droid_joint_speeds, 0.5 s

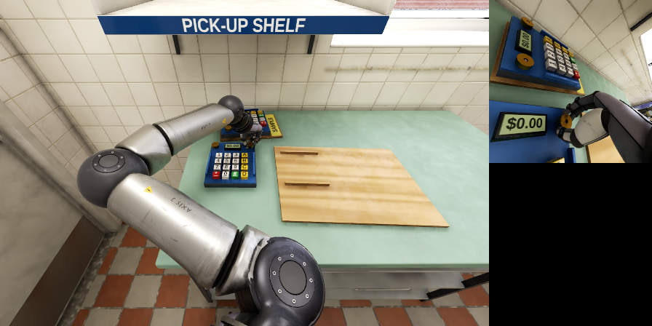R joints 107 -3 -89 109 72 -48 5, 267 -559 40, 1 0 -100, -33 -94 -1, 18, tips 12 24 104, 20 54 105, 5 54 105, -8 36 47. Torso joints 583. Base. Head -67 45. Camera 82 -77 459, 28 -65 -70, -92 -39 0

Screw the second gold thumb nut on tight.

[-0.28, 0.28, -0.19, -0.61, -0.43, -0.90, 1.48, 0.96, 0.000, 0.000, 0.000, 0.000, 0.000, 0.000, 0.000, 0.000, 0.000, 0.000, 0.000, 0.000, -0.002, 0.000, 0.000, 0.000, 0.00, 0.00]
